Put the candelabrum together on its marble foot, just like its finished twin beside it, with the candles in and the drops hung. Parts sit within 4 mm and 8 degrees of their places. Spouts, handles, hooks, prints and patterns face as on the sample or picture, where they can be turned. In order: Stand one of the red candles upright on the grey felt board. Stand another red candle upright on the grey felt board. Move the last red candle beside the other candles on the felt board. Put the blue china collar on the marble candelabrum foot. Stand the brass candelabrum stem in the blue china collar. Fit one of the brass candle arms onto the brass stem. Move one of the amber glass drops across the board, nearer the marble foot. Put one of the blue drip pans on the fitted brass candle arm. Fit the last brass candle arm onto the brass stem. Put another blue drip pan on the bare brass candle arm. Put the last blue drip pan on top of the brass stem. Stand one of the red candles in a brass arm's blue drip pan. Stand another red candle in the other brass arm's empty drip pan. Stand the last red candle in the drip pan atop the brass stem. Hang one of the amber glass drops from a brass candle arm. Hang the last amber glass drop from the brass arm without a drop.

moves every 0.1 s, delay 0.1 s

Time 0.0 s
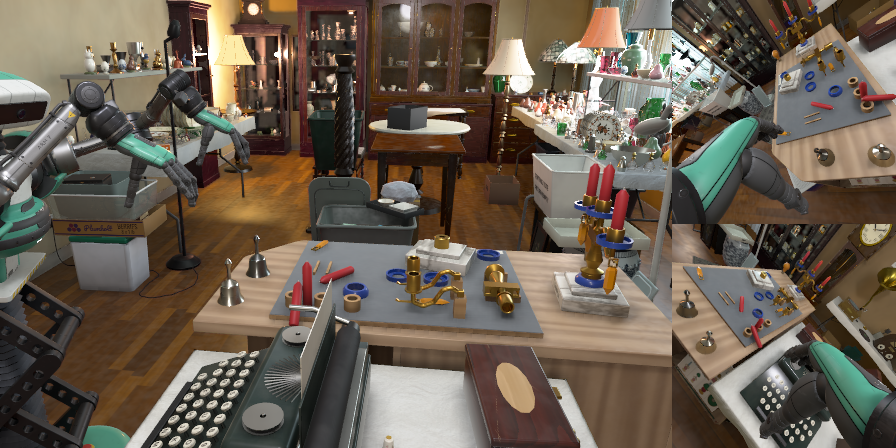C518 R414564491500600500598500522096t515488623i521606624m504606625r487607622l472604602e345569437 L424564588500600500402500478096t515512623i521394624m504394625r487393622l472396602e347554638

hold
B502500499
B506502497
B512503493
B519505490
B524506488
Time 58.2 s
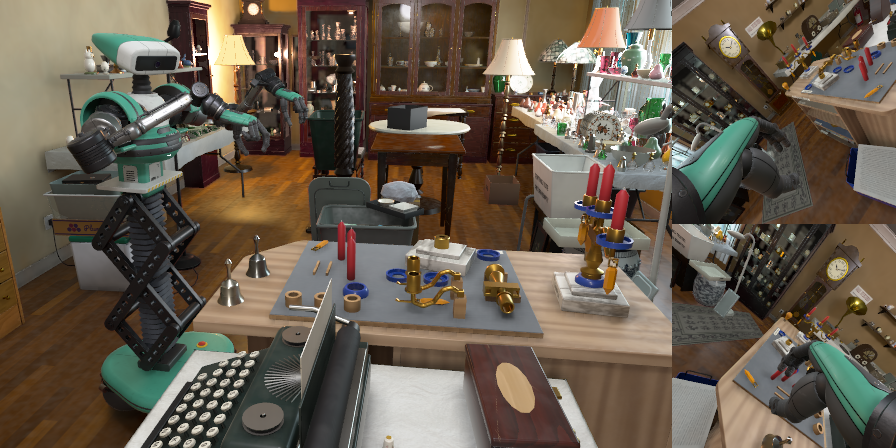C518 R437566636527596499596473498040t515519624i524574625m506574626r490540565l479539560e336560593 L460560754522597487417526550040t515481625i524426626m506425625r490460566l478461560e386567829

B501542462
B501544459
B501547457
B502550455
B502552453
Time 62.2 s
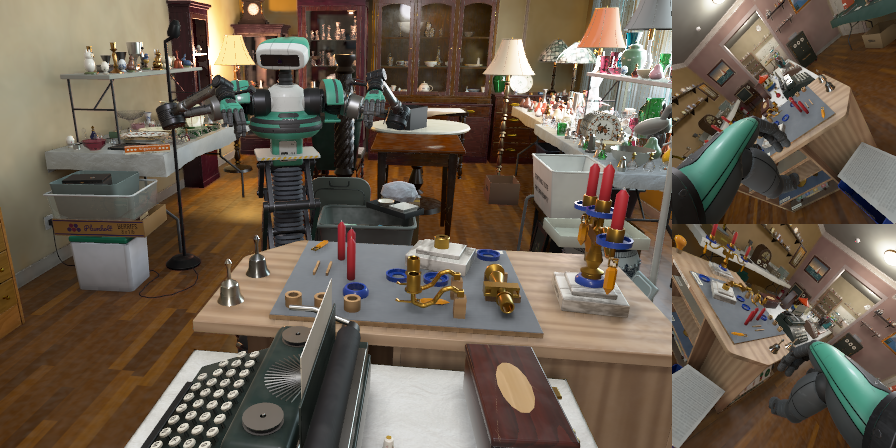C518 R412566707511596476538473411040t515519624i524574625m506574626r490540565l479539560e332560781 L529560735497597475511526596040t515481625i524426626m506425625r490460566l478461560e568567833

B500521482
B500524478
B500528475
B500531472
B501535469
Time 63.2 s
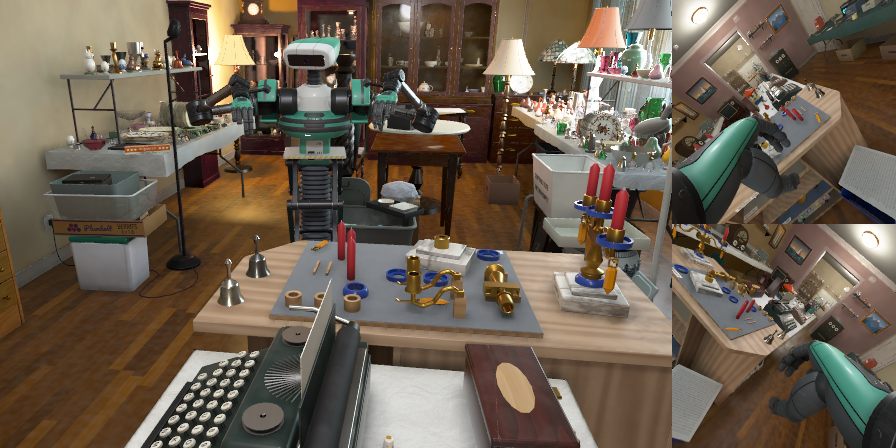C518 R419566721505596474519473405040t515519624i524574625m506574626r490540565l479539560e355560810 L539560724492597476531526592040t515481625i524426626m506425625r490460566l478461560e596567812

B502552453
B502554451
B502555450
B502557449
B502558448
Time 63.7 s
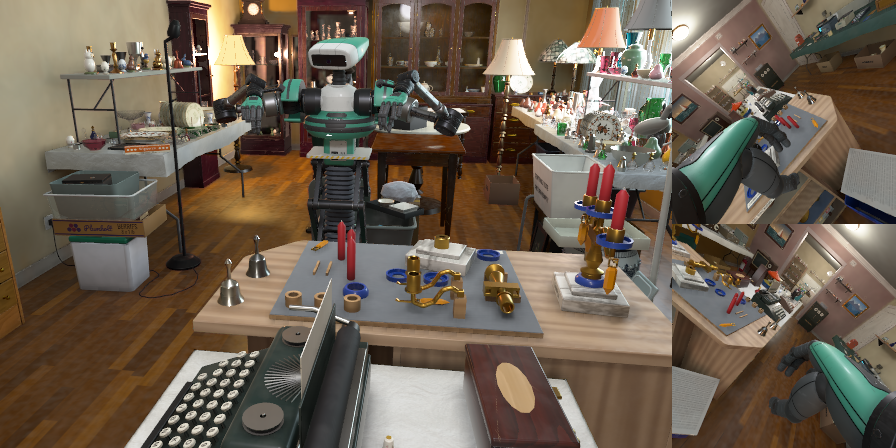C518 R426566732500596473502473404040t515519624i524574625m506574626r490540565l479539560e379560831 L544560713488597478547526584040t515481625i524426626m506425625r490460566l478461560e616567789

B502559447
B502560446
B502561446
B502561446
B502560446
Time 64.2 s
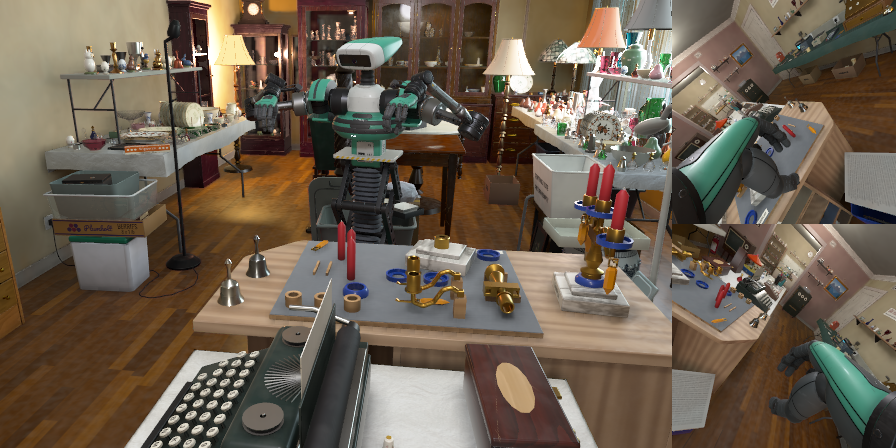C518 R436566742495596474482473405040t515519624i524574625m506574626r490540565l479539560e410560849 L548560699483597481563526573040t515481625i524426626m506425625r490460566l478461560e634567760

B502560446
B502559446
B502559447
B502557449
B502556450
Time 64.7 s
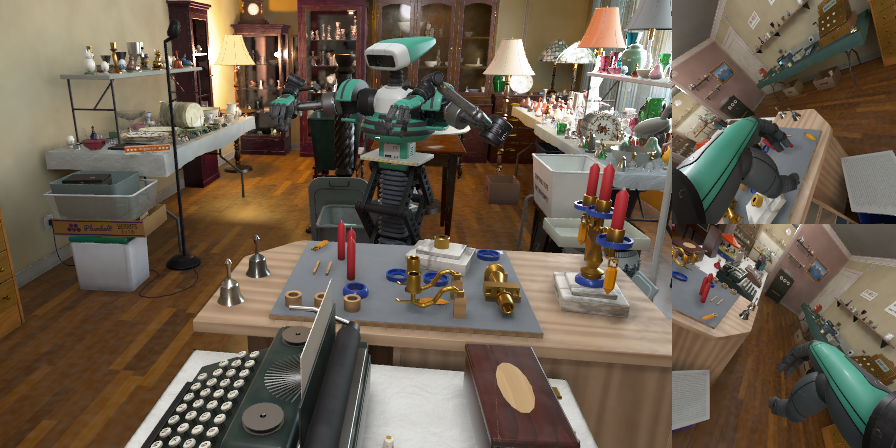C518 R448566750490596475463473411040t515519624i524574625m506574626r490540565l479539560e445560860 L549560685480597484577526559040t515481625i524426626m506425625r490460566l478461560e646567727

B502554451
B501552453
B501550456
B501548458
B502546458
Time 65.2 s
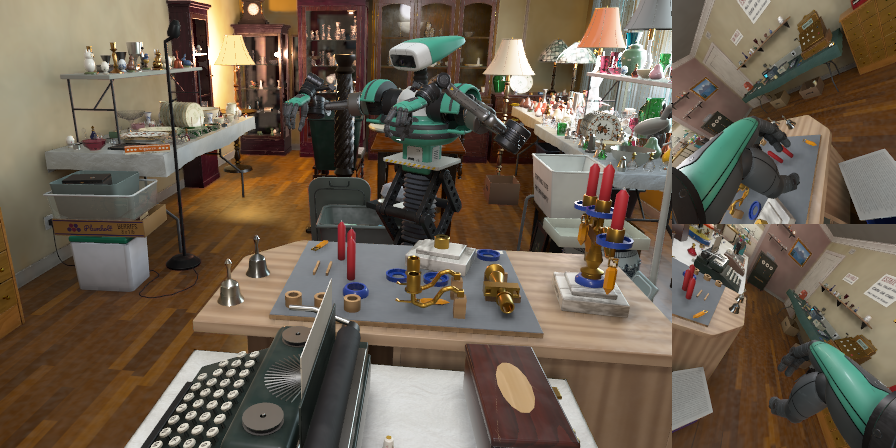C518 R459566754486596478448474419040t515519624i524574625m506574626r490540565l479539560e477560864 L547561672477597489586525544040t515481625i524426626m506425625r490460566l478461560e651566697

B501542462
B500538466
B499535469
B500532471
B501528474
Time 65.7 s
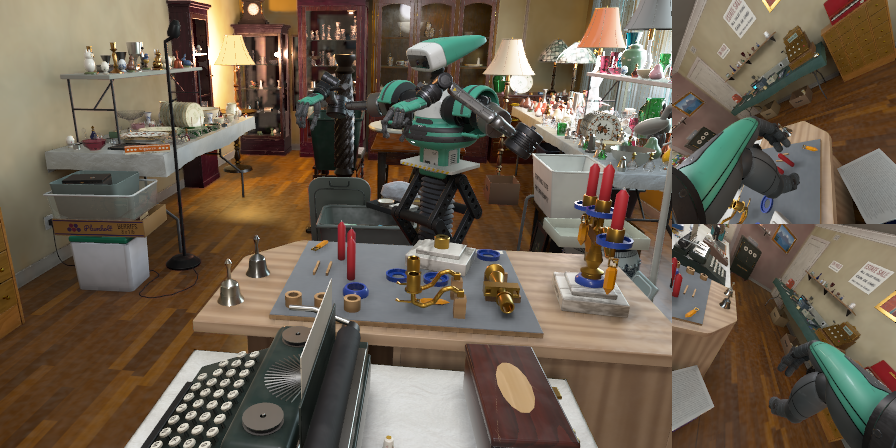C518 R470565757482596480437473427040t515519624i524574625m506574626r490540565l479539560e503559865 L546560664476597492591526531040t515481625i524426626m506425625r490460566l478461560e652566673

B501524478
B500521482
B500517485
B500513488
B500509492
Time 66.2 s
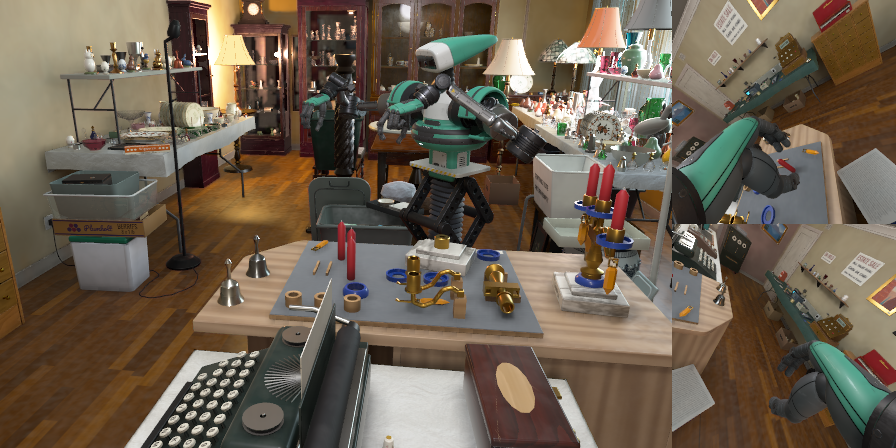C518 R475565757481596482431474433040t515519624i524574625m506574626r490540565l479539560e517559862 L542560658475597494594525524040t515481625i524426626m506425625r490460566l478461560e650566659

B500505496
hold
hold
hold
hold
